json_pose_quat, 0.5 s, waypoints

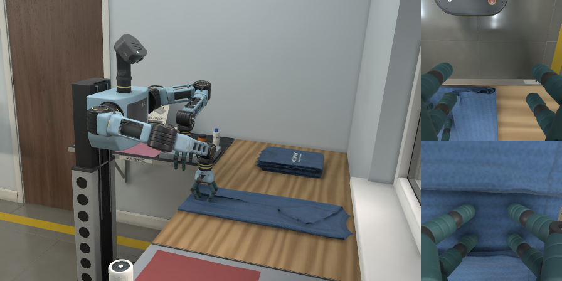R 434 -2 16, 0 0 -100, -100 0 0, 32, tips 18 -25 131, 19 24 131, -19 24 131, -19 -24 131. L 292 121 112, 0 0 -100, 0 100 0, 80, tips 18 48 131, 19 -48 131, -19 -48 131, -19 48 131. Base. Camera 875 -1558 779, -25 92 -30, 96 28 5
{"right": {"position": [0.434, -0.002, 0.016], "rotation": [0.000, -0.708, 0.706, -0.001], "gripper": 0.032, "thumb": [0.018, -0.025, 0.131], "index": [0.019, 0.024, 0.131], "middle": [-0.019, 0.024, 0.131], "ring": [-0.019, -0.024, 0.131]}, "left": {"position": [0.292, 0.121, 0.112], "rotation": [0.001, 0.000, -1.000, -0.001], "gripper": 0.080, "thumb": [0.018, 0.048, 0.131], "index": [0.019, -0.048, 0.131], "middle": [-0.019, -0.048, 0.131], "ring": [-0.019, 0.048, 0.131]}, "base": [0.000, 0.000, 0.000]}

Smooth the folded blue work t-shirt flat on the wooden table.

{"right": {"position": [0.424, -0.002, 0.016], "rotation": [0.000, -0.709, 0.706, -0.001], "gripper": 0.028, "thumb": [0.018, -0.023, 0.130], "index": [0.019, 0.018, 0.129], "middle": [-0.019, 0.018, 0.129], "ring": [-0.019, -0.019, 0.129]}, "left": {"gripper": 0.081}}
